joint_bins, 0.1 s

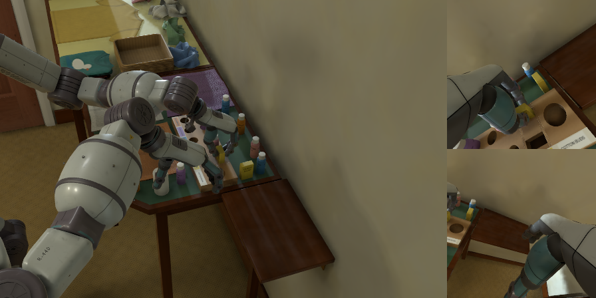R joints 69 69 -51 132 43 -87 72, 599 -309 233, 0 0 -100, 96 -28 0, 119, tips 21 -14 152, 30 130 154, 6 130 155. L joints 60 11 -46 91 10 -83 44, 781 -58 66, 1 -1 -100, -100 4 -1, 14, tips 21 -41 152, 30 -75 154, 6 -75 154. Torso joints 490. Base. Camera 379 -1128 1134, 26 68 -68, 94 -33 3

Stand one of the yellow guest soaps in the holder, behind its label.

128 128 128 128 128 128 128 255 128 128 128 128 128 128 128 128 128 128 128 128 128 128 128 128 0 128 130 129 128 128 128 128 128 128 128 128 128 128
